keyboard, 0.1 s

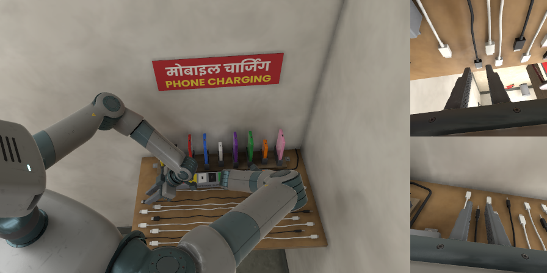R 271 1077 619, 91 42 3, 3 0 -100, 26. L -290 1075 605, -67 74 -2, 3 0 -100, 30. Base. Camera 1962, -4 76 65, 100 6 0

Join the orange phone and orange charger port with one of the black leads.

R> d3 f5 e1 x10 L> a4 f5 s1 x7
